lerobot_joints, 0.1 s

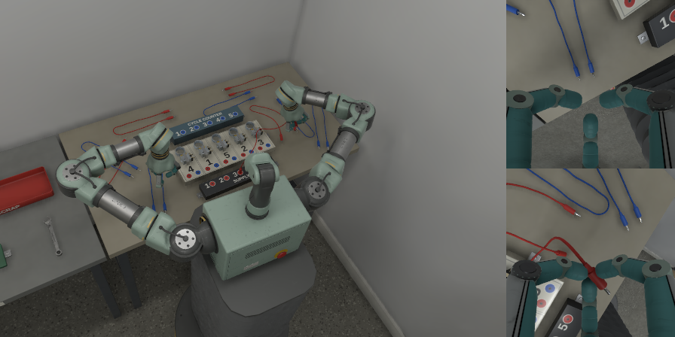R joints 109 62 -112 108 -139 117 -1, 463 -438 149, 4 -35 -93, -99 -11 0, 10, tips 0 -12 131, 13 7 132, -11 4 131. L joints 105 43 -94 127 -112 107 -40, 384 168 187, 0 0 -100, 0 -100 0, 23, tips 0 20 132, 17 -10 132, -17 -10 132. Torso joints 379. Base. Camera -482 404 1540, 47 -34 -81, -44 -89 11
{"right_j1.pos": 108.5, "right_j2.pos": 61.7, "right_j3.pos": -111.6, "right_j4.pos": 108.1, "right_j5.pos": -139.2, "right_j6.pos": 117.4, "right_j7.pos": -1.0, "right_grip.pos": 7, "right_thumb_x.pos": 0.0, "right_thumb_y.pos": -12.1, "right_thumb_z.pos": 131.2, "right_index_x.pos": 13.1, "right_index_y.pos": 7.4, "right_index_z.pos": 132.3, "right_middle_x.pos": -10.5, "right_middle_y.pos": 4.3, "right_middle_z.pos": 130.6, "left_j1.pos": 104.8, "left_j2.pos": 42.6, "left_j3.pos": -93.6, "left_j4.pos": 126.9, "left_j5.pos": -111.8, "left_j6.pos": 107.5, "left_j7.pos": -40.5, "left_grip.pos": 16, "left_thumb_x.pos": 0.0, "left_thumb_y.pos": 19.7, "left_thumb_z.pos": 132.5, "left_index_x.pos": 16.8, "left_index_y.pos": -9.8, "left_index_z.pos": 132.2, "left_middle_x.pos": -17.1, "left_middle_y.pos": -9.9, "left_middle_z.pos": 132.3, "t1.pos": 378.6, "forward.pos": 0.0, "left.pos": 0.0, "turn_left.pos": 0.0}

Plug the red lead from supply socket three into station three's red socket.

{"right_j1.pos": 107.0, "right_j2.pos": 52.5, "right_j3.pos": -113.3, "right_j4.pos": 112.5, "right_j5.pos": -151.6, "right_j6.pos": 129.6, "right_j7.pos": 27.8, "right_grip.pos": 0, "right_thumb_x.pos": 0.0, "right_thumb_y.pos": -8.7, "right_thumb_z.pos": 129.2, "right_index_x.pos": 4.3, "right_index_y.pos": 2.9, "right_index_z.pos": 127.1, "right_middle_x.pos": -4.2, "right_middle_y.pos": 2.8, "right_middle_z.pos": 127.1, "left_j1.pos": 104.8, "left_j2.pos": 42.7, "left_j3.pos": -93.5, "left_j4.pos": 127.0, "left_j5.pos": -111.8, "left_j6.pos": 107.5, "left_j7.pos": -40.4, "left_grip.pos": 16, "left_thumb_x.pos": 0.0, "left_thumb_y.pos": 19.9, "left_thumb_z.pos": 132.6, "left_index_x.pos": 17.3, "left_index_y.pos": -9.8, "left_index_z.pos": 132.2, "left_middle_x.pos": -17.2, "left_middle_y.pos": -9.9, "left_middle_z.pos": 132.2, "t1.pos": 378.5, "forward.pos": 0.0, "left.pos": 0.0, "turn_left.pos": 0.0}
